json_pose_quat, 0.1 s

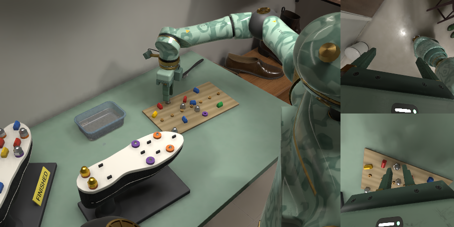R 490 -466 44, 0 1 -100, -10 -99 -1, 28. L 202 580 301, 0 0 -100, 0 -100 0, 110. Base. Camera 273 466 787, 16 -74 -66, -97 -23 2
{"right": {"position": [0.490, -0.466, 0.044], "rotation": [0.006, -0.999, 0.052, -0.001], "gripper": 0.028}, "left": {"position": [0.202, 0.580, 0.301], "rotation": [0.000, 1.000, 0.000, -0.001], "gripper": 0.110}, "base": [0.000, 0.000, 0.000]}

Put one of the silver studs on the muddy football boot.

{"right": {"position": [0.489, -0.466, 0.031], "rotation": [0.005, -0.999, 0.054, 0.000]}}
